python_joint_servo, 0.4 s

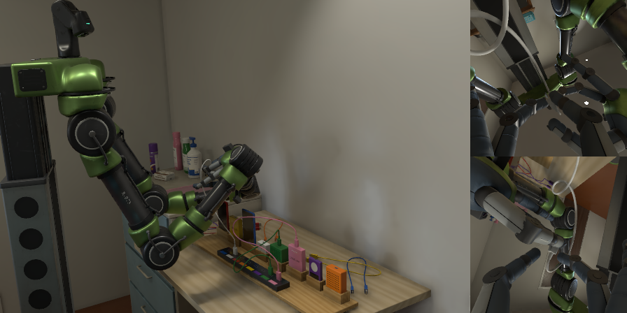R joints -4 17 119 81 -87 -165, 431 28 348, -50 78 -38, -70 -62 -35, 66, tips 0 -21 145, 12 104 128, -12 20 146. L joints -6 20 80 -57 101 11, 424 32 320, -87 -37 31, 48 -78 40, 47, tips 0 9 146, 12 -104 128, -12 -6 144. Torso joints 558. Base. Camera 161 -1550 748, 21 95 -23, 97 -23 -5
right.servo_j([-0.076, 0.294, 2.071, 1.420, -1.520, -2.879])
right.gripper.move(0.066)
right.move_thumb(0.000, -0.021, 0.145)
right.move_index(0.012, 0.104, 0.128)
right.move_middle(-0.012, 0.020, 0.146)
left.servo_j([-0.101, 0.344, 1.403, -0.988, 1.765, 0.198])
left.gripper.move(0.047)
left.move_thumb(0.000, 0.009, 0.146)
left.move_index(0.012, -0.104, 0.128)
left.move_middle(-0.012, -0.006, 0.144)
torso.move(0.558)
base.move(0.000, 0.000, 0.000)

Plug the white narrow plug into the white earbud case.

right.servo_j([-0.065, 0.308, 2.092, 1.394, -1.504, -2.840])
right.move_middle(-0.012, 0.022, 0.146)
left.servo_j([-0.073, 0.341, 1.442, -1.027, 1.785, 0.147])
left.gripper.move(0.034)
left.move_thumb(0.000, 0.001, 0.142)
left.move_index(0.012, -0.103, 0.128)
left.move_middle(-0.012, 0.008, 0.138)
